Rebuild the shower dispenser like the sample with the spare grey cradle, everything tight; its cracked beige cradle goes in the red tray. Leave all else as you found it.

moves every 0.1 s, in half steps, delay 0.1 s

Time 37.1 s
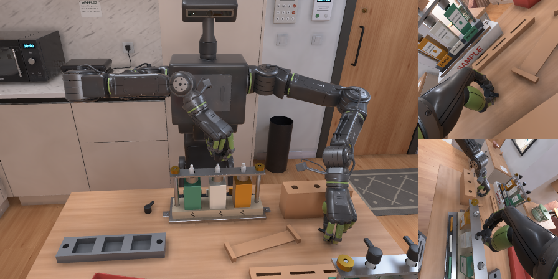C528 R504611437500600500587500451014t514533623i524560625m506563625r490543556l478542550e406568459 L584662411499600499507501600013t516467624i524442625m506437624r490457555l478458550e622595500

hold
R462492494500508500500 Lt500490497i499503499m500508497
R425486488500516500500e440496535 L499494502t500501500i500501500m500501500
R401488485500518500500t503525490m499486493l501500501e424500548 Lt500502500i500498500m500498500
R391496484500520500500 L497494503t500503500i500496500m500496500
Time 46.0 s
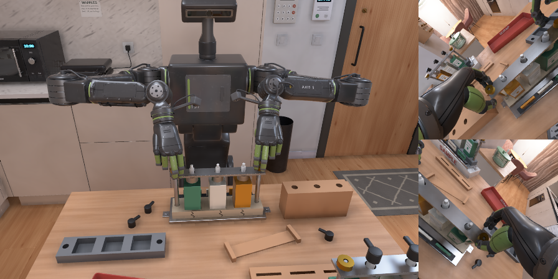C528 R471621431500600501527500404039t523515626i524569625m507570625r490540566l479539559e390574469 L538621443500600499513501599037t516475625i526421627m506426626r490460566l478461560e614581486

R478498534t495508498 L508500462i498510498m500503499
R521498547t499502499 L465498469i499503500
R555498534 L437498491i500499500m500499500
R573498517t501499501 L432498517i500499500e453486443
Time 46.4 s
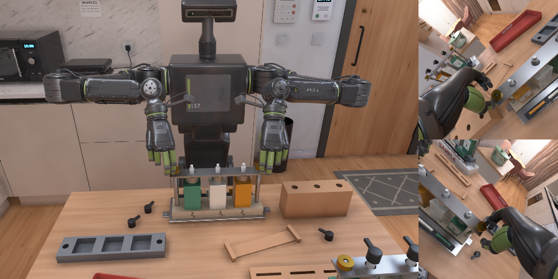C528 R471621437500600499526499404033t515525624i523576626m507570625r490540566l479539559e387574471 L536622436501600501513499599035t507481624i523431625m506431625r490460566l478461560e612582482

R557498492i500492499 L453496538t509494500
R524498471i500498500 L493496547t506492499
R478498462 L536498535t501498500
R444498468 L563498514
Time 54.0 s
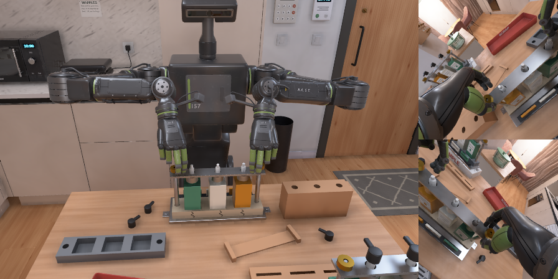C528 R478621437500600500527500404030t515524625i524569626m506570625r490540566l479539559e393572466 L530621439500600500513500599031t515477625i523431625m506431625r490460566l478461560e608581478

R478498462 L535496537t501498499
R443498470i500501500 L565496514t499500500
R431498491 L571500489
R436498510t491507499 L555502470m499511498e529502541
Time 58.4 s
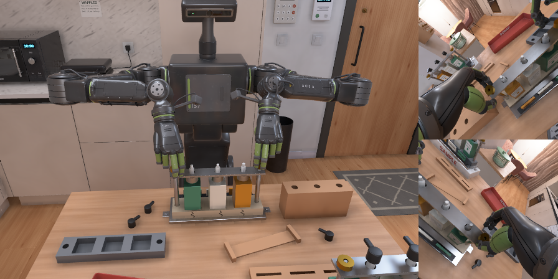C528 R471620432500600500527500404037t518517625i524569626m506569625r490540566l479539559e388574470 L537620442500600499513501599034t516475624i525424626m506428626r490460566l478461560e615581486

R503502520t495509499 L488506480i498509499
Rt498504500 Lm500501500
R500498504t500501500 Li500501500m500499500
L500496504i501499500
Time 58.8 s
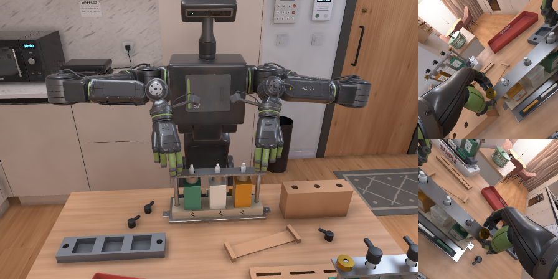C528 R472621434500600500527500404030t513525624i524570626m506569625r490540566l479539559e388574470 L536621439500600500513500599029t515476624i523432625m506432625r490460566l478461560e613581484

Rt502500500
Li500499500
Rt501505500i500494500m500495500 Lt500495500i500504500m500504500
Rt500505500
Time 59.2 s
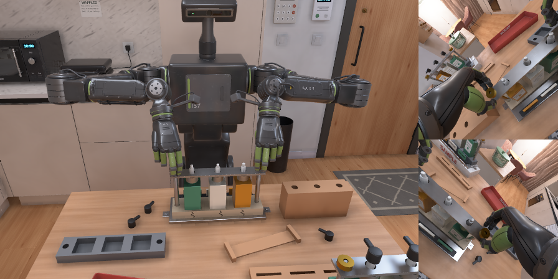C528 R472621434500600500527500404028t515525625i524569626m506568625r490540566l479539559e388574470 L536621440500600500513500599028t515475624i524432625m506431625r490460566l478461560e613581484

Rt500501500i500494500m500495500 Lt500495500i500504500m500504500
Rt500504499i500500499m500500499 Lt500499500i499500500m500499500
Rt501509498i499498499m500499499r500500498l500501498 Lt501494498i499503499m500501499r500500498l500500499
Rm500499499r500500497l501500497 Lt501488496i499506498m500504498r500500497l501500497
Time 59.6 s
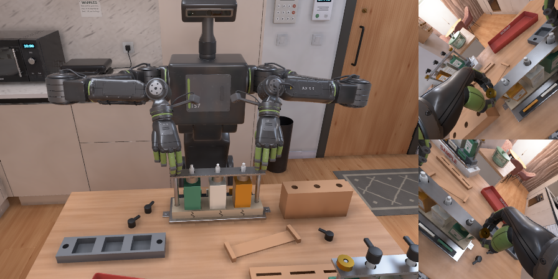C528 R472621434500600500527500404023t515527624i524564625m506565625r490540566l478539559e388574470 L536621440500600500513500599022t515471624i523434625m506434625r490460566l478461559e613581484

Rt501508498r500500497l501501497 Lt501486496i499507498m500506498
Rt501509498i500497499r500500497l501501498 Li499508498r500500497l501499497
R500498500500494500500t501510497m500499499r500500497l501500498 L499498502500494500500i499509498m500505499r500500497l501499497
R500496500500482500500t501511497i499495499m500498499r500500497l500500498 L502496501500484500500t501492498i500506498m500503499r500500497
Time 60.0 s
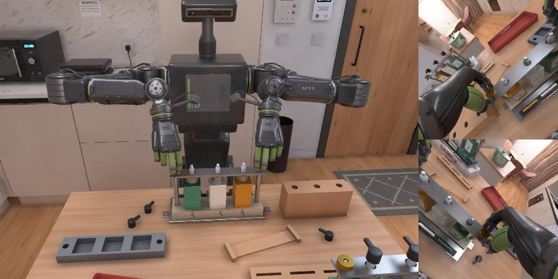C528 R472621435500600500528500404021t515528624i524564625m506563624r490540562l479540556e388574470 L536621440500600500512500599019t515469624i523434625m506436624r490460563l479461556e613581484

R500494500500474500500t502512497m500497499r500500497l500500498e486498514 L500494500500474500500r500500497l500500498
R502492501498470499500t502514496i499494498r500500497l500500498 L499494502500470500500r500500497l500500498
R502490501498474499500i499493498l500501498 L499490502500474500500i499506499l500500498
R500488500500482500500t502515496i499491497m500496499r500501498l500501498 L501486503500482500500r500499498l500499498
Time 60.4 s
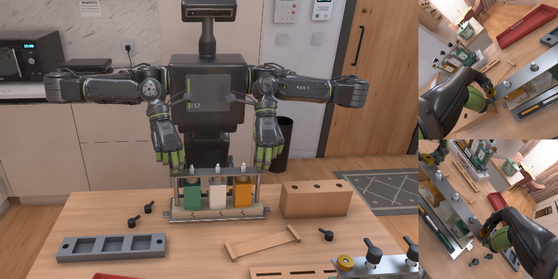C528 R472620435500600500547500412019t515529624i523565625m506562624r490540558l479540553e385574473 L536620440500600500491500600020t515470624i524434625m506436624r491460559l479460553e609580479

R500478500500490500500 L501480503498490499500
R501466503l500501499 L501470503
R500470504t501512497i499492498m500497499r499501499l500501499 L501470503t501491498r499499499l500499499
R500484504t501509498i499493498m500498499 L499482504t501489497i499507498m500504499
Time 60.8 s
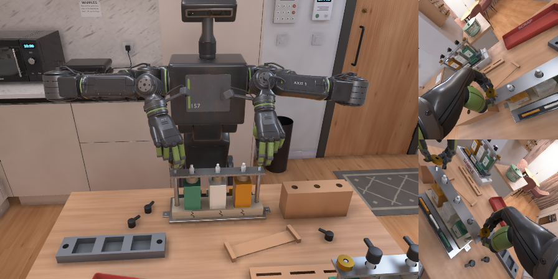C528 R472615434500600500551500414019t515530624i524565625m506562624r490541557l478541551e384573474 L536616440500600499487501599020t515470624i524434625m506436624r491459557l479459552e608578478

Rt501511497m500497499r500501499 Lt502488497i499508498r499499499
Rt501513497i499492498m500496499r500502499 Lt502487496m500505498r500499499
Rt502514496i499491497m500495498 Lt502486496i498509498m500506498
R498504484 L512502490500502500500r500499499
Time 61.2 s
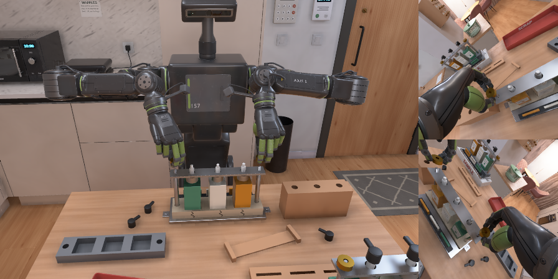C528 R472614434500600500551500414019t515530624i524565625m506562624r490543556l478542551e385572474 L536614440500600499487501599019t515469624i524435625m506436624r490458556l478458551e607577478

R490516453 L534508468500504500500
R479536438500502500500 L551516447500506500500
R467560447 L562522434500508500500
R460580465 L564534433500510500500
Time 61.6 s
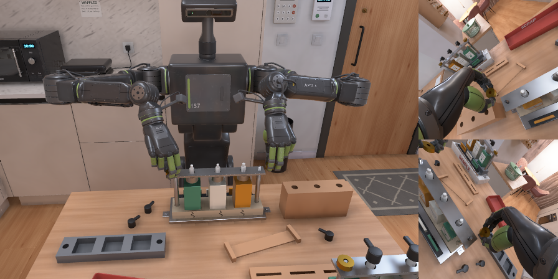C528 R467623423500600500550501413019t515530624i524564625m507562624r490543556l478542551e384577474 L546618429500600500491500600019t515470624i524435626m506436624r490457556l478458551e613581484

R460590487498502499500e478540519 L558546439500510500500e523522530
R463598501e479538520 L551556445498508499500e516522521
R470600506500502500500e489524511 L549562446497508501500e509526514
R477598504500504500500e494544510 L546570447499510502500
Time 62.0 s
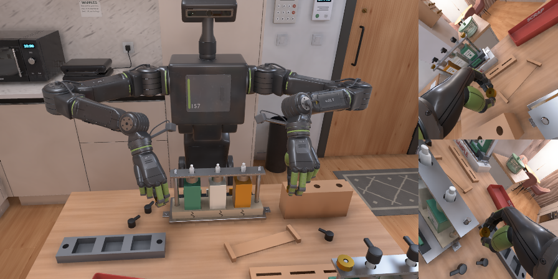C528 R459644421500600500549501413019t515530624i524564625m507562624r490543556l478542551e380585478 L558630416500600500498500600019t515470624i523435626m506436624r490457556l478458551e617587489

R482590502e495552509 L544574448500510500500
R486574503e498538506 L542578452498508499500
R493540502 L538574452497508501500
R499522504 L535578458499510502500
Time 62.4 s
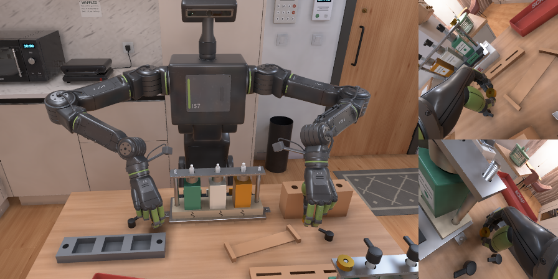C528 R457660421500600500548500412019t515530624i524564625m507562624r490543556l478542551e379593479 L568647404500600500505500600019t515470624i523435626m506436624r490457556l478458551e616593489

R499512502 L532570461498508499500
R499506502 L522556472498506499500
R499502502 L507536488
L500520500
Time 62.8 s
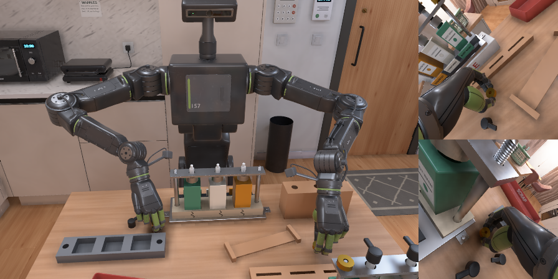C528 R457662421500600500548500412019t515529624i524564625m507561623r490543556l478542551e380594479 L573660398500600500510500600019t515470624i523435626m506436624r490457556l478458551e614598487

L497512503
L497506501
hold
L499502502
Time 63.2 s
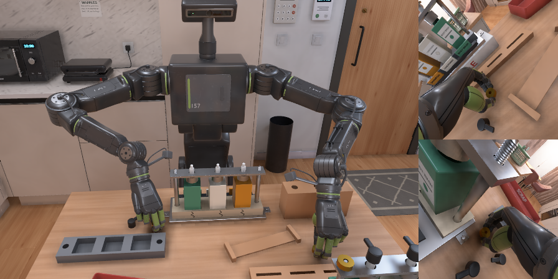C528 R457662421500600500548500412019t515529624i524564625m507561623r490543556l478542551e380594479 L573662398500600500510500600019t515470624i523435626m506437624r490457556l478458551e614599487

hold
hold
L499500502t501493498i500505498m500503499
Lt500499500i500501500m500501500
L499498502t500502500i500498500m500498500
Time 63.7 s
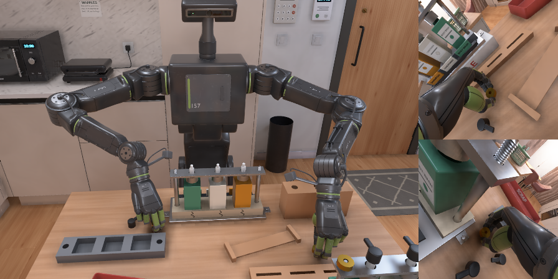C528 R457662421500600500548500412019t515529624i524564625m507561623r490543556l478542551e380594479 L573662398500600500510500600019t515470624i524435625m506437624r490457556l478458551e614599487

Lt500504500i499495500m500495500
L499496502t500510500i500489500m500488500r500501502l500501501
L499494502t500521500i500481500m500479501r500503503l501503503
L499482502t500517500m500483501r500502506l500502505
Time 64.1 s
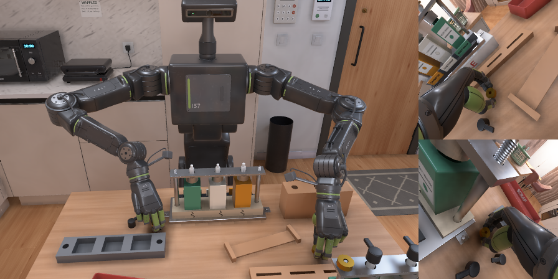C528 R457662421500600500548500412019t515529624i524564625m507561623r490543556l478542551e380594479 L573662398500600500510500600030t515475624i523430625m506431624r490458556l478459551e614599486

L497468503i500491500r500501504e503482499
L478448513500498500500t500503500r500500503l500500502
L458432527500496500500r500500502l501500502
L447422533500494500500r500500502
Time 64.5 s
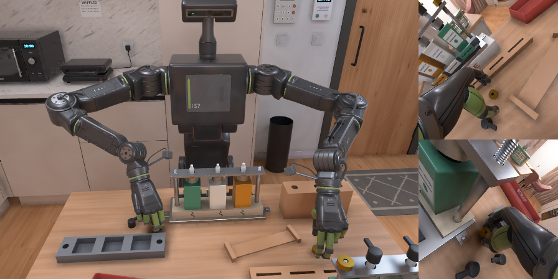C528 R457662421500600500548500412019t515529624i524564625m507561623r490543556l478542551e380594479 L570654400500600500509500600063t515492624i524414626m506414625r490460562l478461556e615594487

L441418535500494500500r500500502
L439422536500496500500r500500502l500500502
L438424538500496500500r500500502e486470480
L436426539500494500500r500500502l500500502e480466473
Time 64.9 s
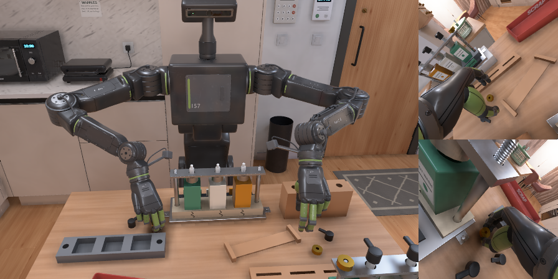C528 R457662421500600500548500412019t515529624i524564625m507561623r490543556l478542551e380594479 L559639406500600499505501600063t515492624i524414626m506414625r490460564l479461558e614591485

L433428541503494499500e474464468
L430434542503494499500
L425438544500496500500
L422446547500496500500
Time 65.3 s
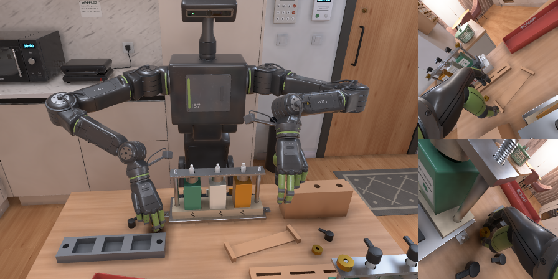C528 R457662421500600500548500412019t515529624i524564625m507561623r490543556l478542551e380594479 L542622416500600500500500600063t515492624i524414626m506414625r490460566l478461559e607582477

L419454548500494500500
L417470549500494500500
L413484552502496501500e436476454
L413502552502496501500e427482455
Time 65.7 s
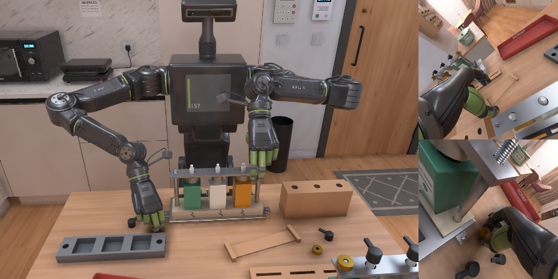C528 R457662421500600500548500412019t515529624i524564625m507561623r490543556l478542551e380594479 L524614426500600499496501600063t515492624i524414626m506414625r490460566l478461559e595576467

L417516549500494500500e425494456
L430528544e428504464
L449528532500498500500
L474518518
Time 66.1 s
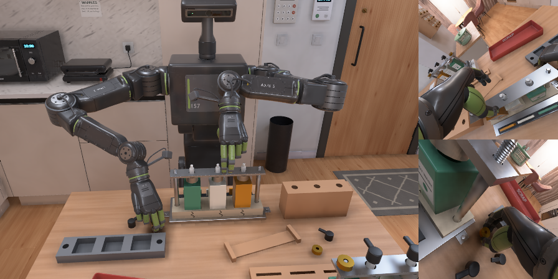C528 R456662421500600500548500412018t515529624i524564625m507561623r490543556l478542551e380594479 L507618436501600499493501600063t515492624i524414626m506414625r490460566l478461559e580576460

hold
hold
hold
hold
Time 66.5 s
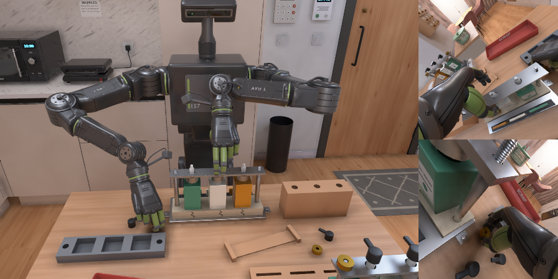C528 R457662421500600500548500412019t515529624i524564625m507561623r490543556l478542551e380594479 L505620437500600500492500600063t515492624i524414626m506414625r490460566l478461559e579576459

L501498503
hold
L503506503t500495500i500504500m500505500
L504516501
L504522501t500495500i500504500m500505500
L501522503t500496500i500504500m500504500
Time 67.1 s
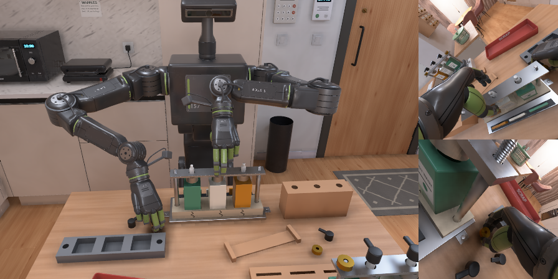C528 R456662421500600500548500412018t515529624i524564625m507561623r490543556l478542551e380594479 L505621437500600500493500600056t515489624i524417626m506418625r490460566l478461559e579577459

L501518503t500496500i500502500m500502500
L501510503t500498500i500503500
L502504501t500495499i500503499m500503499r500500499
Lt500501500i500501500m500501500r500500501
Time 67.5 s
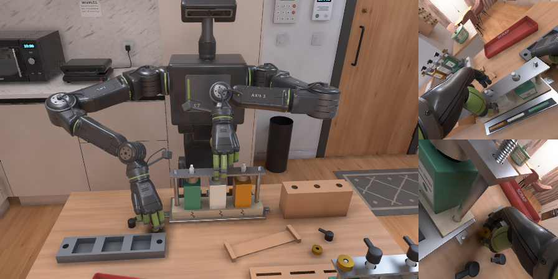C528 R457662421500600500548500412018t515529624i524564625m507561623r490543556l478542551e380594479 L505626437501600500493500600049t515485624i524420626m506421625r490460566l478461559e579580459

Lt500501500r500500501
L501498503
Lm500499500
hold
Lr500500499
Lt500495500i500506500m500505500
hold
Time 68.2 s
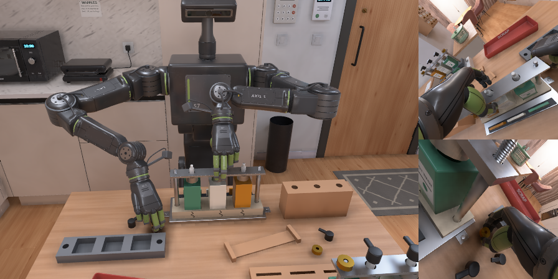C528 R457662421500600500548500412018t515529624i524564625m507561623r490543556l478542551e380594479 L505626437500600500493500600046t515484624i524423626m506422625r490460566l478461559e579580459

Li500506500m500505500
Lt500496500i500506500m500505500
Lt500496500i500506500m500505500
Lt500501500i500501500m500505500
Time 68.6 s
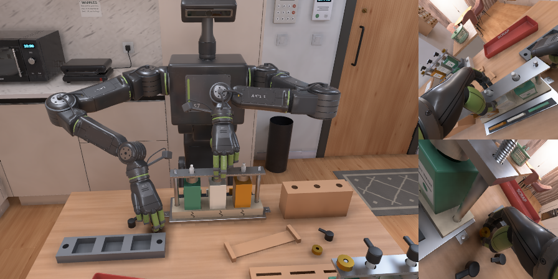C528 R457662421500600500548500412018t515529624i524564625m507561623r490543556l478542551e380594479 L505626437500600500493500600035t515480624i524429626m506429625r490460566l478461559e579580459

Lt500497499i500503499m500501499
Lt501487497i499507498m500504498r500500498l500500498
Lt502479495i499511497m500508497r500500497l501500497
Lt502478495i499511497m500509497r500500497
Li499512497m499509497r500500497l501499497
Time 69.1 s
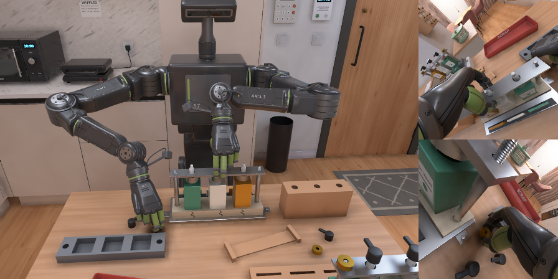C528 R457662421500600500548500412018t515529624i524564625m507561623r490543556l478542551e380594479 L505626437500600500493500600033t515478624i524431625m507430625r490460563l479461557e579580459

Lm499509497r500500497
Lr500500497l500500498
Lt502479495r500500497l500500498
hold
Li498512497r500499497l500499498
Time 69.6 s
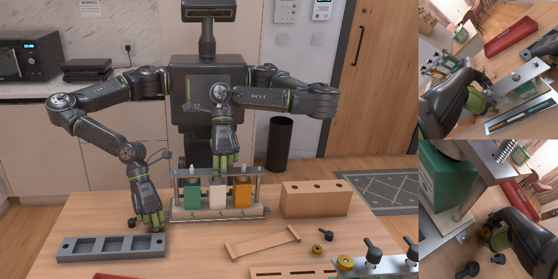C528 R457662421500600500548500412018t515529624i524564625m507561623r490543556l478542551e380594479 L505626437500600500493500600033t515478624i524431625m506430625r490460559l479460553e579580459

hold
L501496503
L501492503r499499499l500499499
L502484501
L502478501
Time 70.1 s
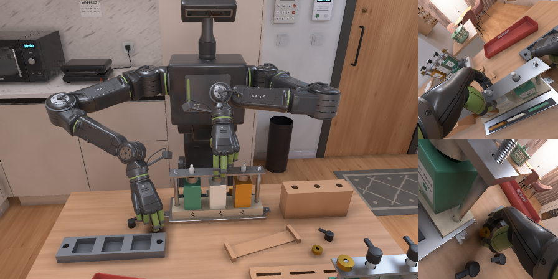C528 R457662421500600500548500412018t515529624i524564625m507561623r490543556l478542551e380594479 L505625437500600500493500600033t515478624i524431625m506430625r490459557l478459552e579579459

L501470503r500498499
L501464503
L501476503
hold
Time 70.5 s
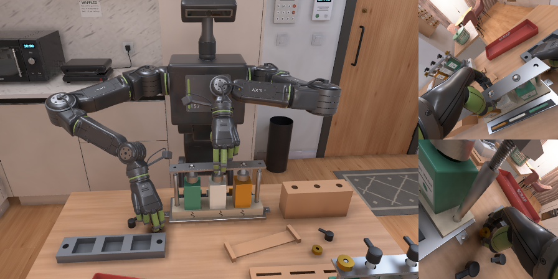C528 R456662421500600500548500412018t515529624i524564625m507561623r490543556l478542551e380594479 L505619437500600500493500600033t515478624i524431625m506430625r490457556l478458551e579576459

L502496501
hold
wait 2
R501500503t501507498i499496499m500498499 L501492503
Rt500499500i500499500m500499500 L501486503
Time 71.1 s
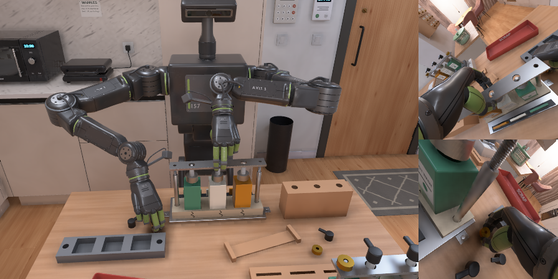C528 R457662421500600500548500412019t515529624i524564625m507561623r490543556l478542551e380594479 L505619437500600500493500600033t515478624i524431625m506430625r490457556l478458551e579576459

R501498503t500498500i500502500m500502500 L501472503
Rt500497500i500504500m500505500 L506464500
R501496503t500490500i500512500m500513501r500499502l500499501 L528470483500496500500e525484512
R501492503t500478500i500523501m500524502r500497503l501497503 L550486464500490500500e540496518
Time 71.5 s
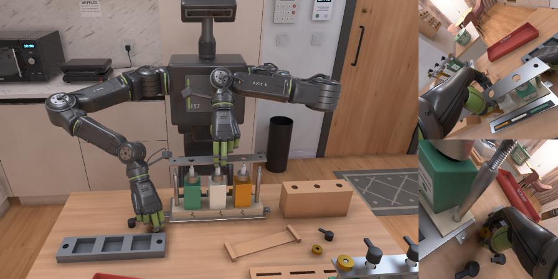C528 R456662421500600500548500412023t515526624i524566625m507563623r490543556l478542551e380594479 L505614437500600500493500600033t515478624i524431625m506430625r490457556l478458551e579574460

R503482503t500477500i500523500m500525501r500499505l500499504 L559514452500488500500e545518517
R505470504500502500500i500515500r500499503l500499503 L559542448500490500500e541534516
R513444511499510504500m500509500r500500502l500501504 L552556447500490500500e535538514
R523422524498518506500r500501504l501499504 L548562448499488502500e525534512
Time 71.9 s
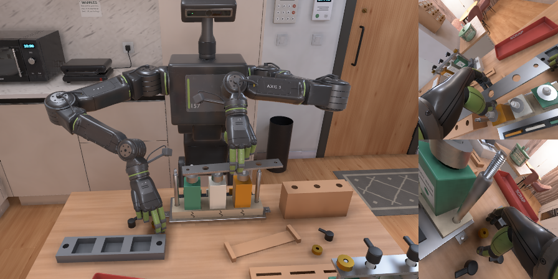C528 R457657422499600500546500411074t515502624i524591625m507591625r490541561l478540555e380591478 L518619425500600500484500599033t515478624i524431625m506430625r490457556l478458551e590579464

R535410531497522507500r500500504l501499504 L547564451497488501500
R544410532498524510500r500500503 L546566453498488499500t501479494
R552412531498526510500 L542566452500490500500
R561418530498526510500r500499501 L541568449500490500500
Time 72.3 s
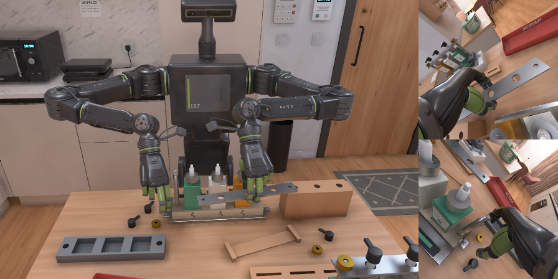C528 R464638428494600498530500405076t515501624i524592625m507593625r490541564l479539559e387584470 L528634414500600500475500597033t515478624i524431625m506430625r490457556l478458551e594587466

R570424529498524510500 L540566451497488501500
R573428528498524510500r500499501e605440440 L539566453497488501500e499532502
R562438524498522510500 L532556461498490499500e493520497
R546450520497516507500 L522540472498494499500e493518497
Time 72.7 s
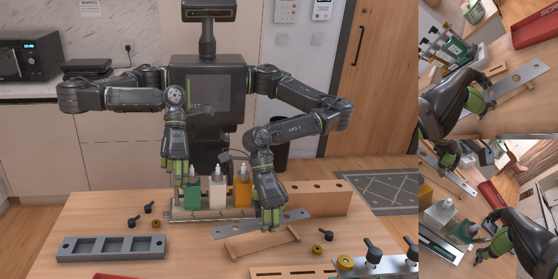C528 R479622433487599499512500401076t515501624i524592625m507593625r490540566l479539559e407572458 L537649402500600500467500595033t514478624i524431625m506430625r490457556l478458551e594593466

R525472514499508504500 L509518487
L501504498500498500500
R497498503 L497496501
hold
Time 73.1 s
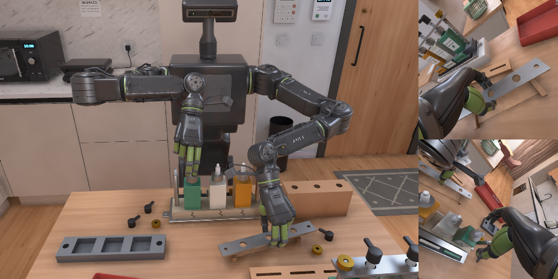C528 R484617435484599499506500400076t515501624i524592625m507593625r490540566l479539559e413569456 L540654400500600500465500594033t514478624i524431625m506430625r490457556l478458551e593595466

hold
hold
R500522504500502500500t500506500i500495500m500495500 L497510503499500504500
R498548506 L494522504498502506500
